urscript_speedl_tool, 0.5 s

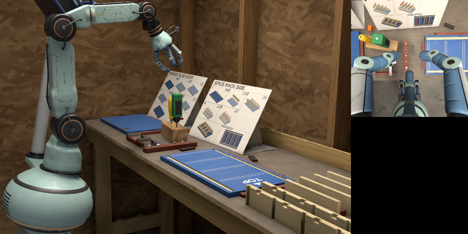R -9 179 2041, 45 86 23, 1 25 -97, 43, tips 0 -30 146, 25 15 147, -25 15 147. Base. Camera 548, 0 19 98, 100 0 0

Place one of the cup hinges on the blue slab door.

speedl(in_tool([0.000, 0.000, 0.000, 0.00, 0.00, 0.00]), a=5)
rq_move(176)
set_thumb([0.000, 0.000, 0.000])
set_index([0.000, 0.000, 0.000])
set_middle([0.000, 0.000, 0.000])
set_base([0.015, 0.164, 0.000])
